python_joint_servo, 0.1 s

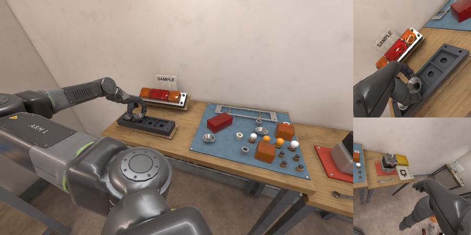R joints 122 26 -71 102 -95 107 -106, 431 -57 338, 0 0 -100, 100 0 0, 96, tips 15 -12 123, 21 106 124, 4 106 125, -13 107 122, -28 104 102. L joints 78 144 -92 97 117 -41 -24, 67 711 68, 0 0 -100, -84 -54 0, 45, tips 15 -15 124, 24 -75 125, 6 -75 125, -10 -41 61, -22 -41 55. Torso joints 247. Base. Head 69 36. Camera 62 84 485, 25 76 -60, 93 -36 -7
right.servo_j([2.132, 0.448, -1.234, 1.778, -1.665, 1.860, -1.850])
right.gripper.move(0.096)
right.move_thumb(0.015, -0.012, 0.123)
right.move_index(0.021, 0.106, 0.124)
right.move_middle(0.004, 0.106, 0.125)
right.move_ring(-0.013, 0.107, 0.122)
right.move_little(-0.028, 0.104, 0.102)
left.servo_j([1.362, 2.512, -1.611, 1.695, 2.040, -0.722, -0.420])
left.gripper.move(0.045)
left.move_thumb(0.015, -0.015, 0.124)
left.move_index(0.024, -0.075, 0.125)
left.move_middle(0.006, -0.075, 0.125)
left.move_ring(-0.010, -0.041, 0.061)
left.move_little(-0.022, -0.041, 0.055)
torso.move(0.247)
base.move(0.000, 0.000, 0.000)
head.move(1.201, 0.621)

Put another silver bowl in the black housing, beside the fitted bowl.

left.servo_j([1.359, 2.508, -1.611, 1.696, 2.038, -0.718, -0.415])
left.gripper.move(0.030)
left.move_thumb(0.015, -0.021, 0.124)
left.move_index(0.024, -0.073, 0.125)
left.move_middle(0.006, -0.073, 0.125)
left.move_little(-0.021, -0.040, 0.056)
